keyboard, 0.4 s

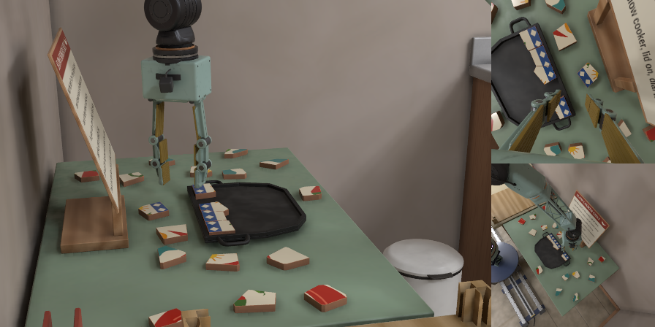R -138 469 1417, 1 100 0, -95 1 31, 67. Base. Camera 539, 0 30 95, 100 1 0

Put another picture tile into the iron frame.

> a39 f7 s36 e28
